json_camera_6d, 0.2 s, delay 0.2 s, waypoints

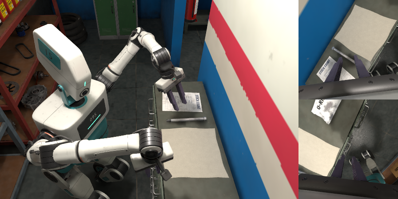R 14 262 862, 3 57 82, -94 30 -17, 26. L 143 23 1097, 36 76 53, -72 59 -36, 42. Base. Camera 914, 0 -72 -70
{"right": {"position": [0.014, 0.262, 0.862], "rotation": [0.345, 0.765, -0.544, -0.938, 0.302, -0.170], "gripper": 0.026}, "left": {"position": [0.143, 0.023, 1.097], "rotation": [0.589, 0.257, -0.766, -0.723, 0.592, -0.357], "gripper": 0.042}, "base": [0.000, 0.000, 0.000]}

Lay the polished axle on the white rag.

{"right": {"position": [0.054, 0.277, 0.880], "rotation": [0.167, 0.826, -0.538, -0.983, 0.179, -0.029], "gripper": 0.026}, "left": {"position": [0.182, 0.046, 1.133], "rotation": [0.906, -0.175, -0.386, -0.151, 0.719, -0.679], "gripper": 0.042}, "base": [0.000, 0.000, 0.000]}
